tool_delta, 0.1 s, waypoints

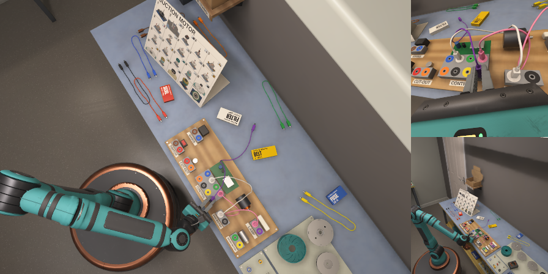R 11 1217 14, 58 51 63, 74 0 -68, 11. Base. Camera 1268, -1 97 23, 100 1 0

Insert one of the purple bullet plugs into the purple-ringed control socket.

R500500500501500500513
